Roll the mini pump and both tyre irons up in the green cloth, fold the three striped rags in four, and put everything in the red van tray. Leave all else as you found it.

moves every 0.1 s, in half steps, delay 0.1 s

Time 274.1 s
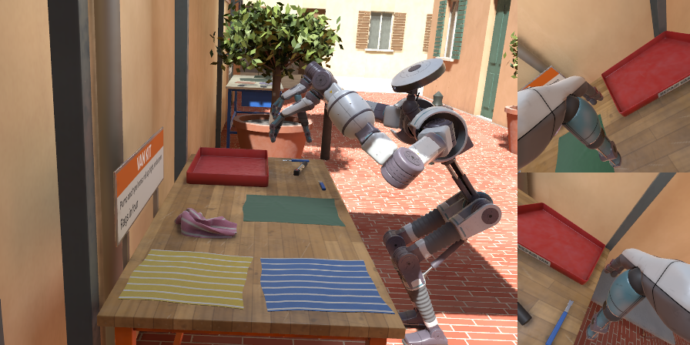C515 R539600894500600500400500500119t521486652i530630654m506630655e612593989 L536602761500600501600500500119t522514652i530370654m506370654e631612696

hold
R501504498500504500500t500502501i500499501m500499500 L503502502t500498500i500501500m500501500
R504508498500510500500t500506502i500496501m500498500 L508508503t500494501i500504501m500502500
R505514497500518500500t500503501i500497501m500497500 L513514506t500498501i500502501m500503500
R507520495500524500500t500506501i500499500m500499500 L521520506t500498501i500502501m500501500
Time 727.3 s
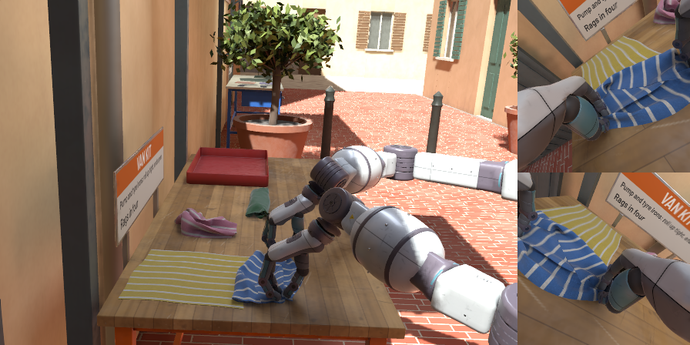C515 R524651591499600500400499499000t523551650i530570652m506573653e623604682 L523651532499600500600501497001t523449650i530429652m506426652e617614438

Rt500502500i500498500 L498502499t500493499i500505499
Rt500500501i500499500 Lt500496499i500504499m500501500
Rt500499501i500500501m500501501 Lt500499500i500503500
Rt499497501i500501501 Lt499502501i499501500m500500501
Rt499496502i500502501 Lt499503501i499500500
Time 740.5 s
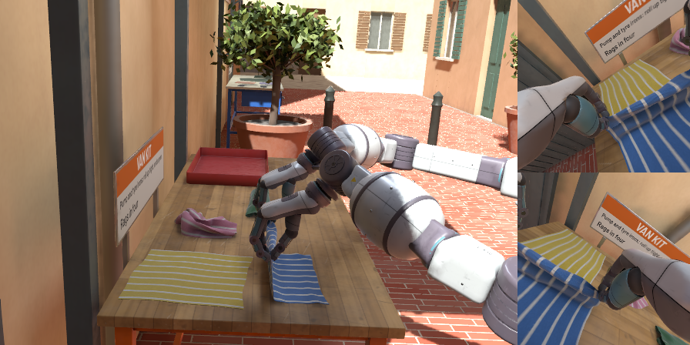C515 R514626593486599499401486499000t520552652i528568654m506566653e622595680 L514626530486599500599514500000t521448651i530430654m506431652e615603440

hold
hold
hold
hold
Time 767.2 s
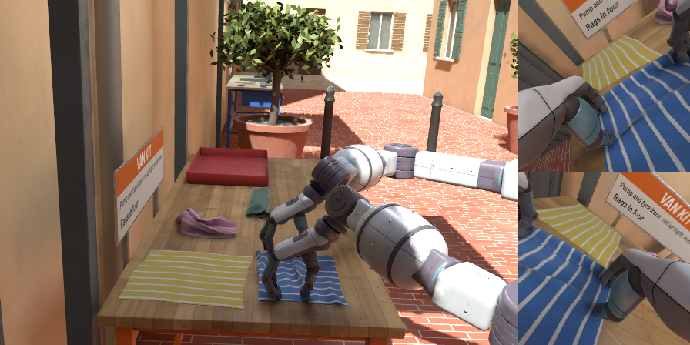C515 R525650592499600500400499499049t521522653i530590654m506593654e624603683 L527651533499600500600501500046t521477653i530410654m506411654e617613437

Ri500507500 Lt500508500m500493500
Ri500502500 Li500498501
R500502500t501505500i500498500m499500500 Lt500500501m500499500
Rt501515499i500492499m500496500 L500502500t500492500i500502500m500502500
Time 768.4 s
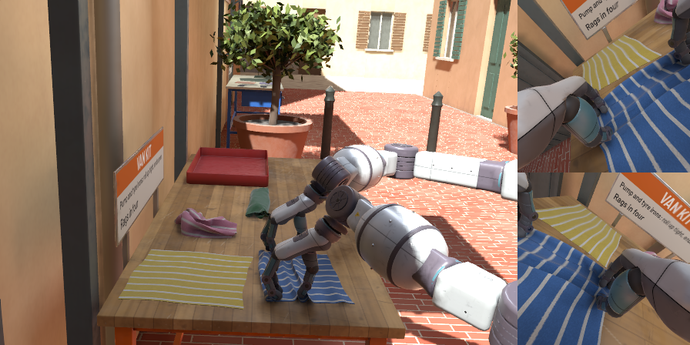C515 R525650592499600500400499499026t522538652i530581653m506587654e624603683 L527651533499600500600501500035t522468652i530414654m506412654e617613437

Lt500509501i500493501m500495501
Rt500498501 Lt500510500i500490500m500494500
Rt500498501i500501501 Lt500509500i500491500m500494500
Rt500497501 Lt500506500i500494500
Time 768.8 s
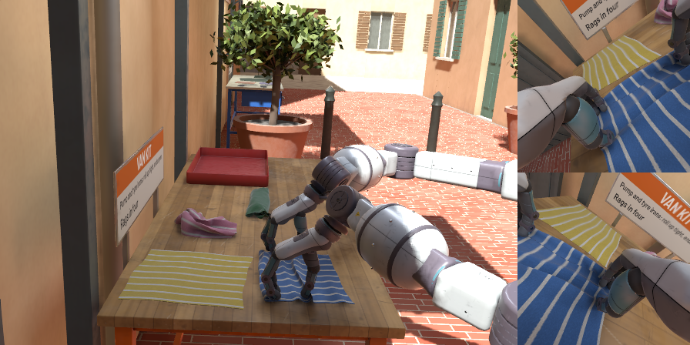C515 R525650592500600500400500499028t521536653i530582654m506587654e624603683 L527651533499600500600501500052t521478653i530406654m506407654e617613437

Lm500497500
Rt500498500m500499500
Li500499500m501499500
Lt500501501
Lt500500501i500500501m500500501
Lm500501501
Lt499499500i500503500
Lm500502500
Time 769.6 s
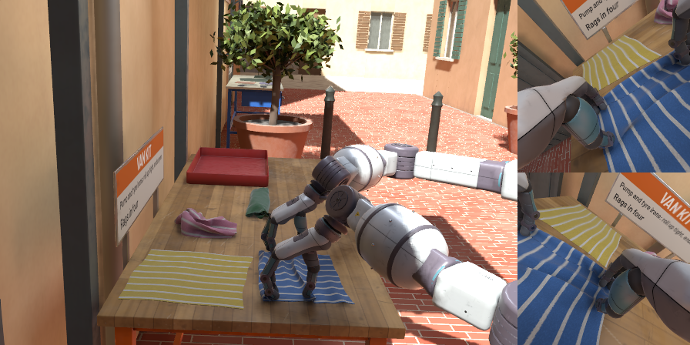C515 R525650592499600500400499499029t521534653i530582655m506586654e624603683 L527651533499600500600501500054t521480654i530405655m506405655e617613437

Rm500500501 Lt499498500
Rt500496501i500503500m500502501
Rt500493500i500506500m500504500 Lt500498500
Rt500492500i500508500m500505500
Rt500493500 Lt500498500
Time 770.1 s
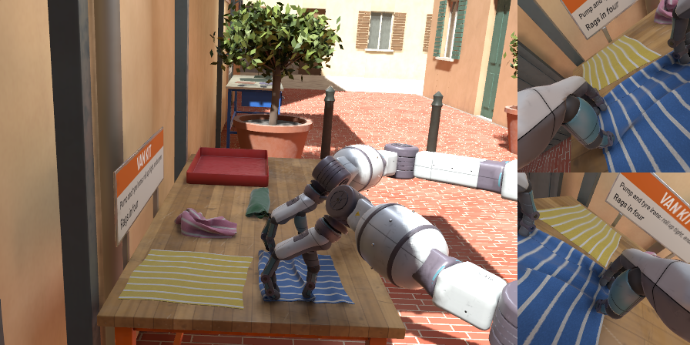C515 R525650592500600500400500499039t521529653i530588655m506589654e624603683 L527651533500600500600500500052t521479654i530406655m506407655e617613437

Rt500494500i500504500m500502500
Rm500502500 Lt500497499m499501499
hold
Rt501498501
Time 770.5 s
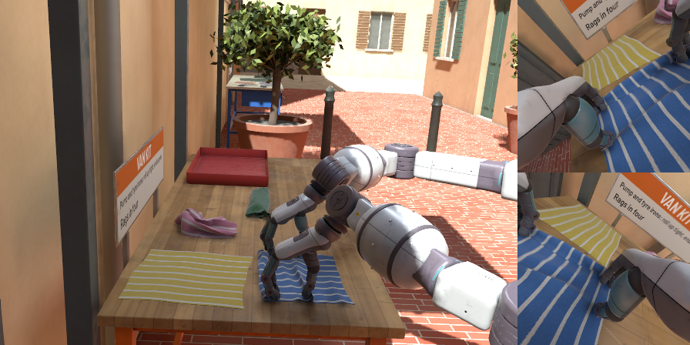C515 R525650592500600500400500499046t521524653i530591654m506592654e624603683 L527651533500600500600500500049t521477653i530406655m505408654e617613437

Rt501500500
Rt501505500i500497500m500499500 Lm501499501
Rt501509499i500495499m500497500
hold
Ri500497500 Li500501500
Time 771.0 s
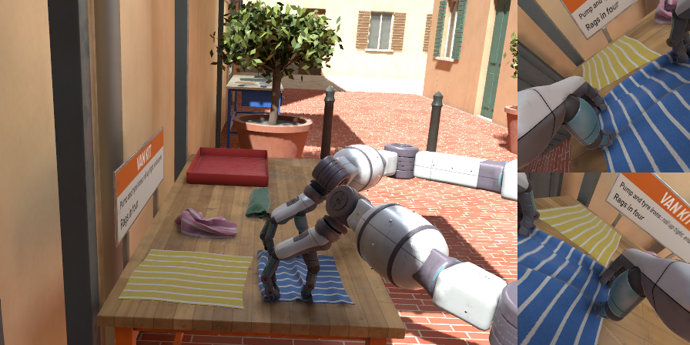C515 R525650592500600500400500499038t522530652i530587654m506590654e624603683 L527651533499600500600501500049t521476653i530407655m506407654e617613437

Rt500501500i500499500m500499500
Rt499498500m500499500 Lt500501500
Ri500501500
Rt500498501 Lm499499500
Rt500498501i500501501
Rt500498501 Lt499501501
hold
Lm500499500
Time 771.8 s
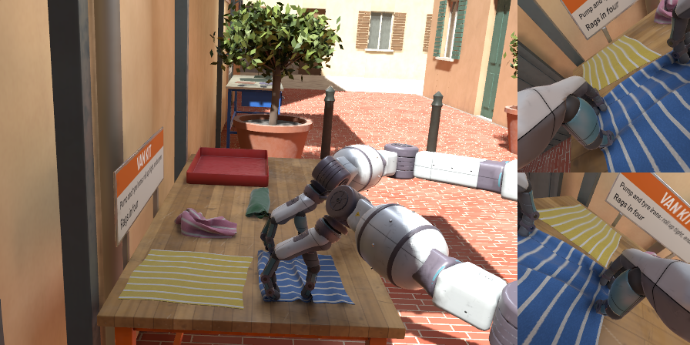C515 R525650592500600500400500499037t521530653i530586655m506588654e624603683 L527651533499600500600501500049t521476653i530407655m505407654e617613437

Rm500499500 Lt500502500
hold
Lm501500500
hold
Lt500502500i500499500
hold
hold
Lt500502500
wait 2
Lm500501501
hold
Lm499501500
Lt500499500
hold
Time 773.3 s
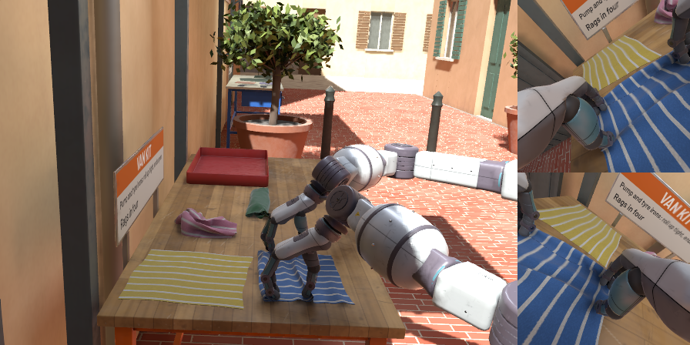C515 R525650592500600500400500499036t521530653i530586655m506587654e624603683 L527651533499600500600501500051t521478653i530406655m505408654e617613437

hold
hold
Lt500499500m500499500
Lm501499500
hold
Lt500498500
Li500501500
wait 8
Rt500498500i500501500m500501500 Lm499499501
Ri500502500
Rt500497500
hold
hold
Ri500501500
Rt500498501
Lm501499500
Ri500501500 Lt501500500
hold
Ri500499500
Ri500499500 Lt500501500m500499500
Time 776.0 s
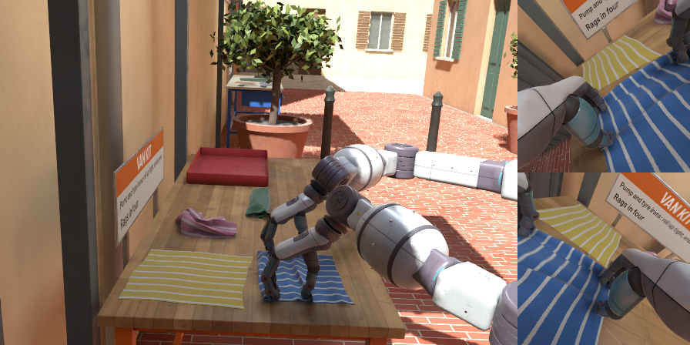C515 R525650592500600500400500499040t521528653i530588654m506588654e624603683 L527651533499600500600501500050t522477653i530407655m506406654e617613437

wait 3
Li500499500
Rt501498500
hold
hold
Rt501499500
Lm499499501
Lt500501501
hold
Lm500499500
hold
Lt499502500
Rt500499500
hold
Lt499502499m500501500
hold
hold
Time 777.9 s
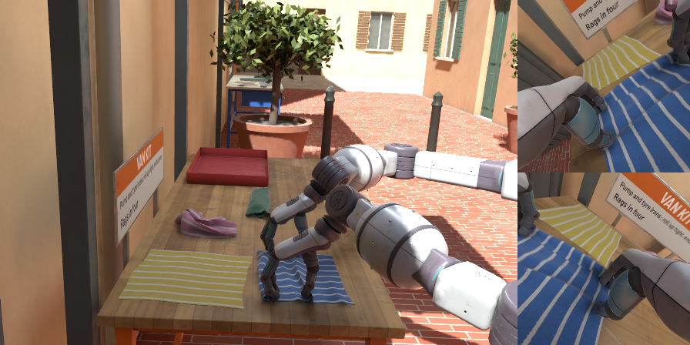C515 R525650592500600500400500499040t521527653i530588654m506588654e624603683 L527651533500600500600500500051t521478653i530406655m505406655e617613437

hold
Lt500499500
hold
hold
Rt500500501 Lt501498501
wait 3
Rt501499500
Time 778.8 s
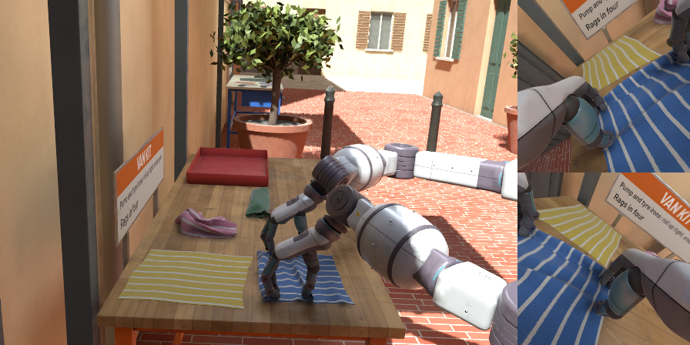C515 R525650592500600500400500499040t521528654i530588654m506588654e624603683 L527651533500600500600500500050t521477654i530406655m506407654e617613437

Lt501499499m501500499
hold
Rt500499499
Lm500500501
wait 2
Ri500499500
Rt500504500i500497500m500499500 Li500501500m499499500
Rt501510499i500494499m500498500 Lt499500500
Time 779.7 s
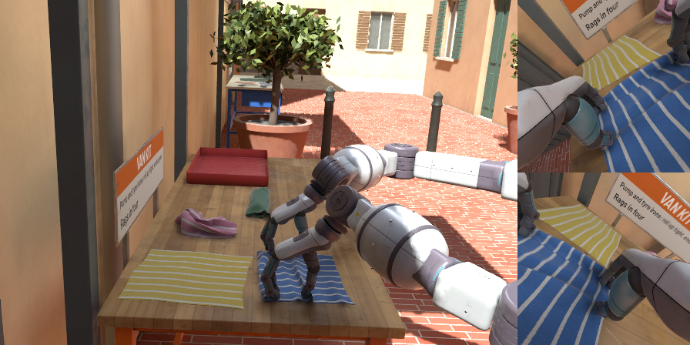C515 R525650592500600500400500499040t521527653i530587654m506588654e624603683 L527651533499600500600501500049t522477653i530407655m506407654e617613437

Rt502517497i500489498m500495499
Rt502519496i500488497m500493499
Rt501511497i500493498
Rt499501500i500499500 Lt500501501
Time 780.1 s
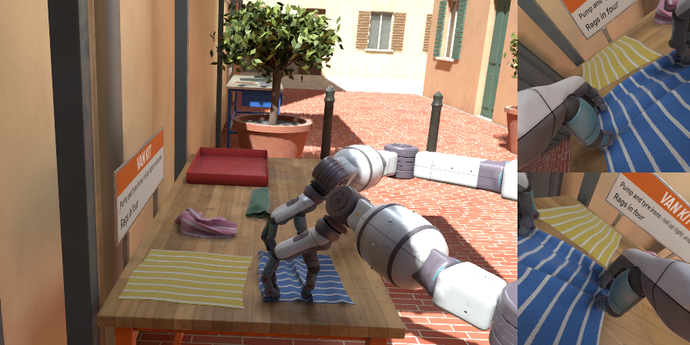C515 R525651592500600500400500499012t523546650i530575652m506582653e624603683 L527651533499600500600501500049t522477653i530407655m505407654e617613437

Rt499495502i500502501
Rt499493503i500503502m500500501
Rt499494502 L500504500t499501500i500499500
R500502500t499495501i500502501
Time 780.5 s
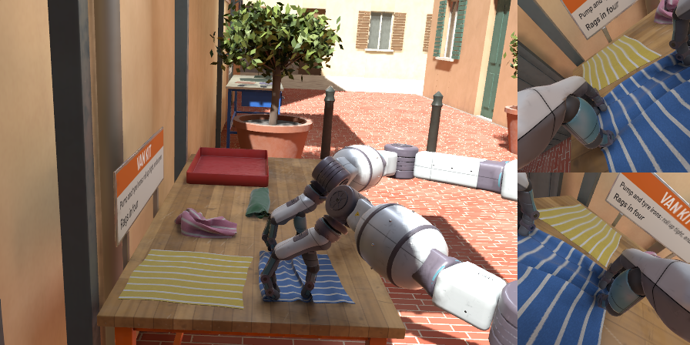C515 R525651592500600500400500499017t522541652i530577653m506581653e624603683 L527651533500600500600500500049t522477654i530407655m505407654e617613437

Rm500499501
Rt500498501 Lt499502500
Rt500498501
Lm501500500
hold
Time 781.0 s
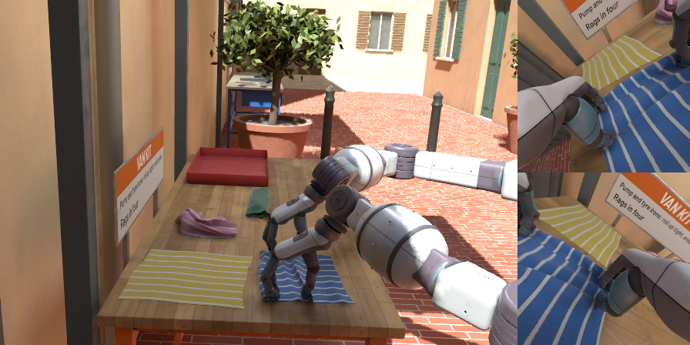C515 R525650592499600500400499499021t521538653i530578654m506580654e624603683 L527651533500600500600500500050t521477653i530407655m506407654e617613437

hold
Lt499503500
hold
hold
hold
Rm500501500
hold
Rt500498500 Lm499501501
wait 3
Lt500500499
hold
Lt500499500m500499499
hold
hold
Lt500499500
Li500501500
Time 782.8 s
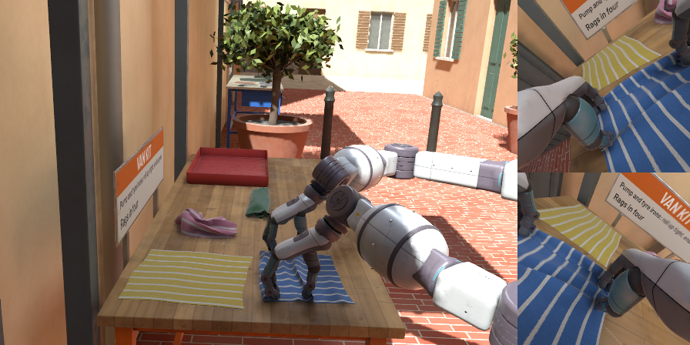C515 R525650592499600500400499499022t521537652i530578654m506580654e624603683 L527651533500600500600500500050t521478653i530407655m505407654e617613437

hold
hold
hold
Lt501499501
hold
hold
hold
Lt500499500
hold
hold
hold
Lt500499499
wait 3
Li500499500
hold
hold
Ri500501501
Rt500498501i500502501
Rt500497501i500504501m500502501
Rt500497500i500505500m500503500
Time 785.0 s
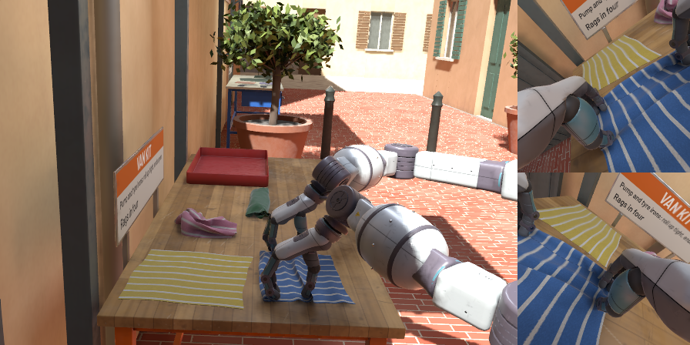C515 R525650592499600500400499499023t521536653i530579655m506580654e624603683 L527651533500600500600500500050t521477653i530407655m505407654e617613437

Rt500496500m500503500
Ri500503500m500503500 Lt501500500
Rt500497501
Rt500497501i500502500
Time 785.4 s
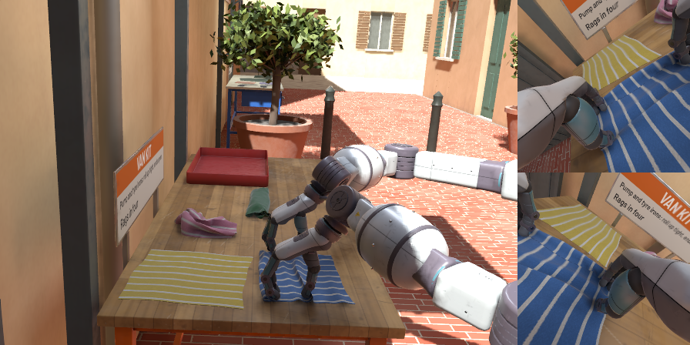C515 R525650592500600500400500499030t521533653i530584654m506584654e624603683 L527651533500600500600500500050t521477653i530407655m505406654e617613437

Lt500501501
Ri499500500m499501501
Ri500499500
Rt500497501
hold
hold
Rm501500500
hold
Rt501498500 Lt500502500
hold
hold
Rt500498500
Rm500499500
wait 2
Lt500502499
hold
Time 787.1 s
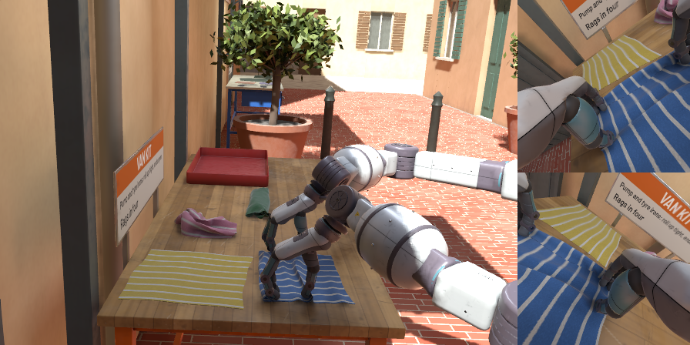C515 R525650592499600500400499499031t521532653i530583654m506583654e624603683 L527651533500600500600500500050t521477653i530407655m505406654e617613437

hold
Rt500499500m499500500
Lt500499501
Lm501500501
hold
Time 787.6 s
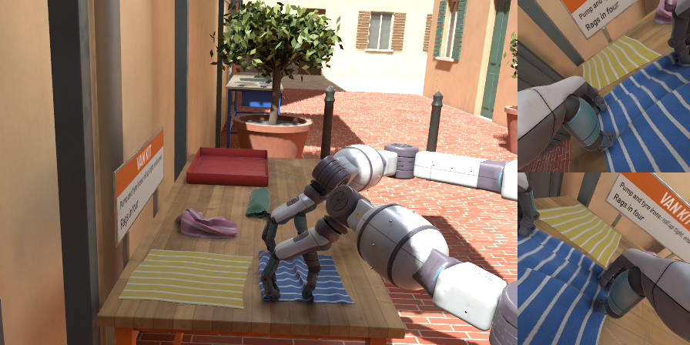C515 R525650592499600500400499499030t521532653i530583654m505583654e624603683 L527651533499600500600501500051t521478653i530407655m505406654e617613437

Lt500499500
hold
Rm500501501 Lm499500500
Rm501501501
Rt500500501 Lt500498500
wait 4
Lm501500500
Rt500500499
hold
hold
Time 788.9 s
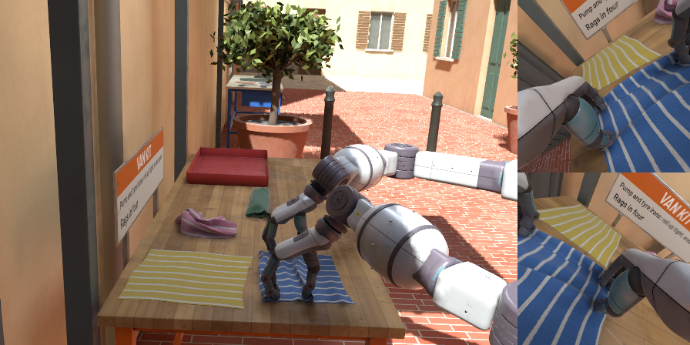C515 R525650592499600500400499499030t521533653i530583654m506583655e624603683 L527651533500600500600500500050t521477653i530407655m506407655e617613437

Rm499501500
hold
hold
Rm500501500
Lm499500500
hold
hold
Rt500500501
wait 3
R497504500 L497504500
Rt500504499i500498500m500499500 L496504499m501500500
R496504499t501511497i500494498m500497499
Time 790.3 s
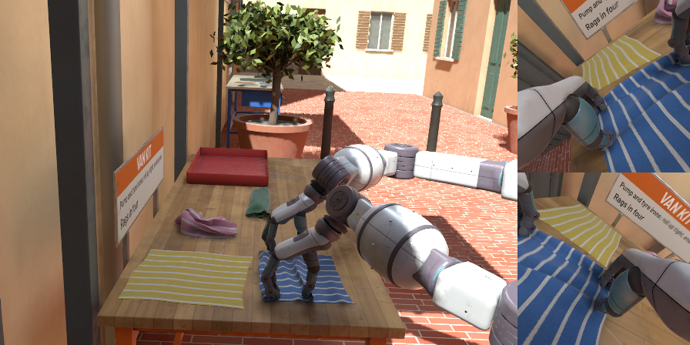C515 R525650592500600500400500499030t521533654i530583654m505584654e624603683 L527651533500600500600500500050t521477653i530407655m505407654e617613437

R494504501t501518495i500490497m500495498 L494502501
R494502501t502523493i500487496m501493498 L493502499t500498499
R496500499t502518494i500489497m501494498 L493502499
R496498499t501511496i499492498m500495499
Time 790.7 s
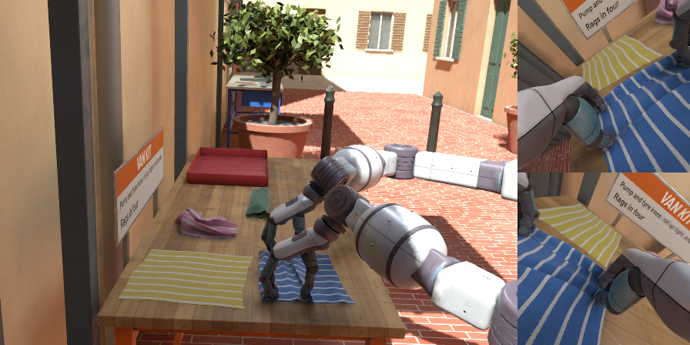C515 R524651592500600500400500499001t523553648i530572651m506577652e624603682 L526651533500600500600500500049t521476653i530407655m506407654e617613438

Rt501508497 L497500500t500501500
Rt501506498i500494498m500498500 Lm499499500
Rt501504499i500495499m500499501
Rt500500501i500497500m500501501 Lt500501501
Rt500497502i500499501
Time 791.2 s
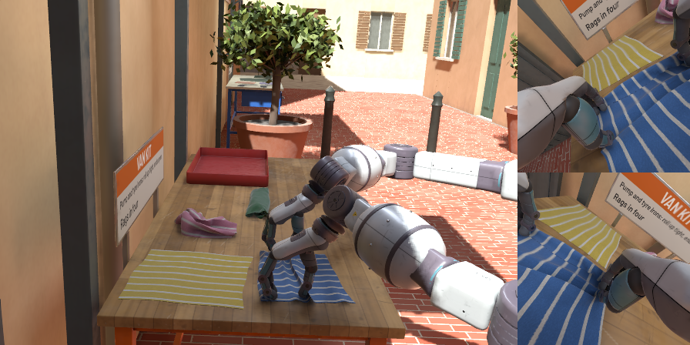C515 R524650592500600500400500499000t523553649i530572652m506573652e624603682 L525651533499600500600501500049t521476653i530407655m505407654e617613438

Rt500496502i500500501m500501501
Rt500495502i500502501m500501501
Rt499496502
Rt499496502
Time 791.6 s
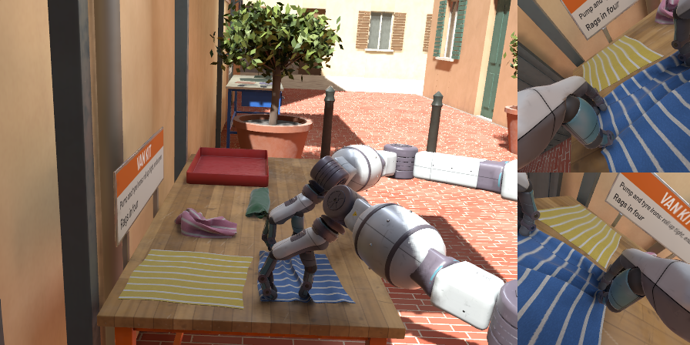C515 R524650592500600500400500499005t522548651i530573654m506575653e624603682 L525651533500600500600500500050t521477653i530407655m505406654e617613438

Rm500500501
hold
Rt500499500 Lt500501499
R500498500t500497500i500502501m500501500 L500498500
R500494500t500496500 L500494500t500501500
R501488498t500492500i500505500m500504500 L503488500
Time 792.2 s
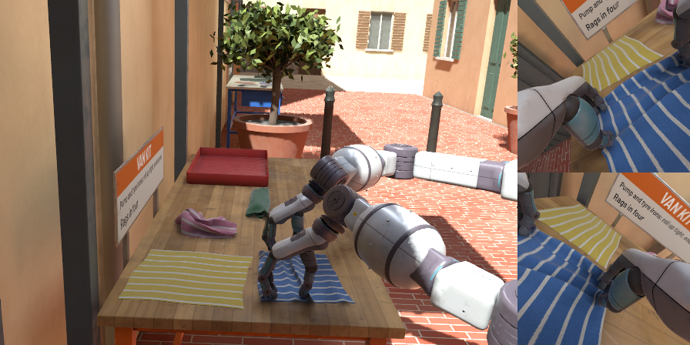C515 R524650592500600500400500499012t521543653i530575655m506576654e624603682 L525650533500600500600500500051t521478653i530407655m505406654e617613438

R503486500t500496500i500502500m500501500 L503484500
R503484500t500495500i500504500m500503500 L503484500e501484496
R502486501 L502486501t500502500i500498500m500498500e500484497
R502488501t500494500i500505500m500505500 L502488501i500497500m500497500e500494500
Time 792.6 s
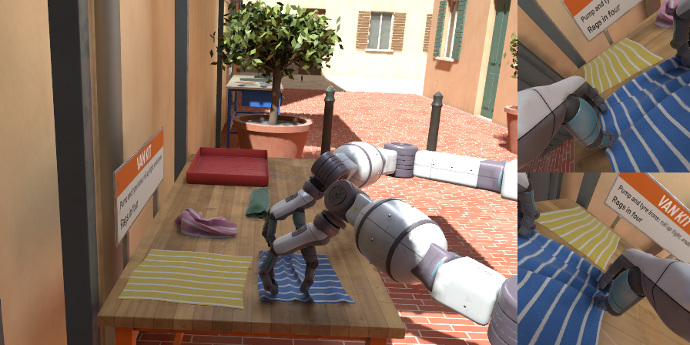C515 R525646592500600500400500499022t521537653i530579654m506579654e624602682 L526647533499600500600501500052t521478653i530406655m505406654e617610438

R500492500t500493500i500507500m500507500 L502492501t500502500
hold
hold
hold
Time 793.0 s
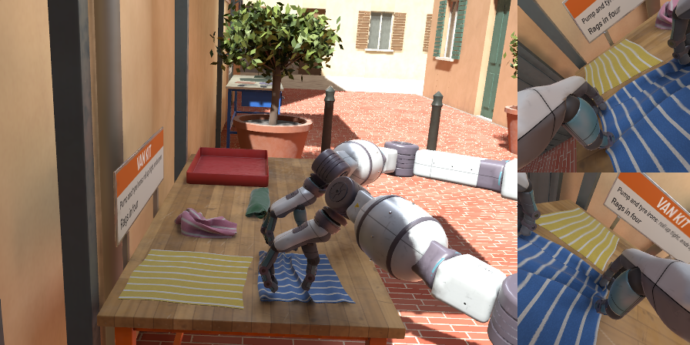C515 R525645592500600500400500499035t521530653i530586654m506586654e624601682 L526646533499600500600501500056t521480653i530404655m505404654e617610438

hold
R517496498501500506500i500499500 L514496501501500506500t500498500i500502500m500502500
R535492497500500513500t500501500m500499500e523496529 L532492502500500513500t500496500m501501500
R552490495498500522500t500503500e533500539 L549490503500500523500t501487498i500507499m501504499
R561488494499500527500t501506499i500497499 L557490502499500527500t500498500i500502500m500502500
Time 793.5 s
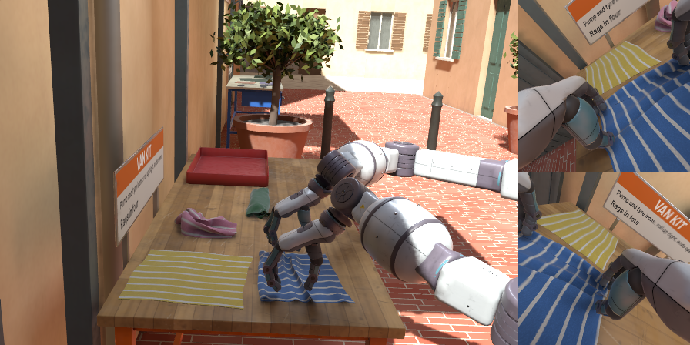C515 R529644591493600500400493500034t521531653i530585654m506586654e628601687 L530645534493600500600507500051t521477653i530406655m506405654e620611433

R557494496501500528500t500501500i500498500m500498500 L552494502501500528500t500498500i500504500m500505500
R542500498501500528500t500503500i500497500 L539498503501500528500t500499501i500504501m500507501
R527508498501500518500t500498501i500501501m500499500 L524506501500500520500i500504500m500505500e516508482
R514510498500500510500t500500501i500499500 L512510501500500510500t500497500i500505500m500505500
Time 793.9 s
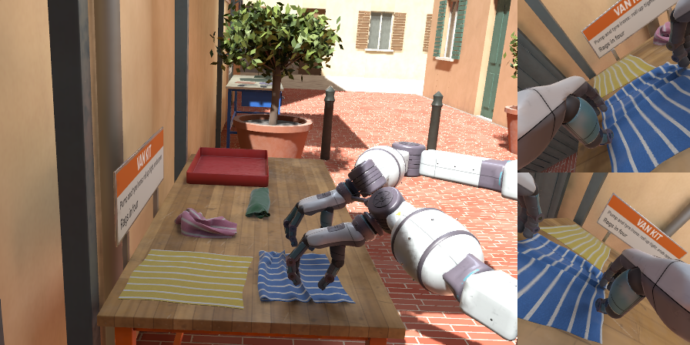C515 R539643591471596500404471499028t522535653i530583654m506584654e635605694 L540643534471596500596529500040t522472653i530411655m506412655e625614427

R506516499t500498500i500501500 L504514501t500496500i500505500m500504500
R502524501t500499500 L503524500t500495499i500504499m500502500
R502522501 L501522498t501487497i500508498m500504499
R503518500 L503518500t499500500i500501500m500501500
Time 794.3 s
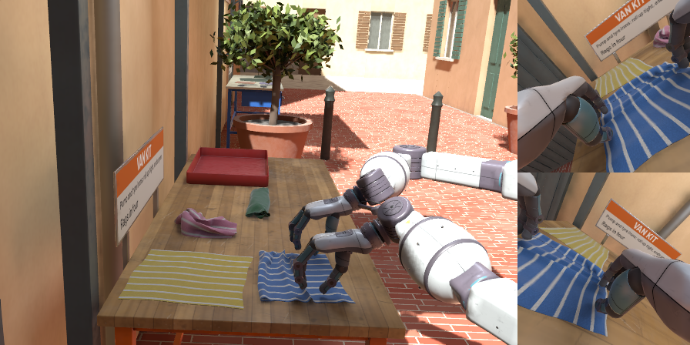C515 R540647590469595500405469500030t521533653i530584654m506584654e636607694 L541647534469595500595531500030t522467653i530417654m506416654e626616426

R506512499 L507510501t500499500i500501500m500501500
R510504500 L510504500t499505501i500497501
R514502501e505494507 L514502498t500503501
R518502499 L518500499
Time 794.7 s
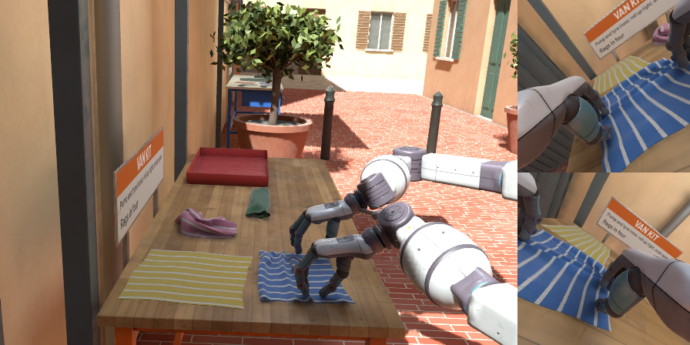C515 R542648590469595500405469499029t521534653i530584654m506584654e636607695 L543649534469595500595531500027t522465652i530418654m506417654e627617426

R521502499t500497500 L522500502e502494497
R523502500 L522500502
R523502500t500497501 L522502502t500502500
R520502500t500497501 L518502499
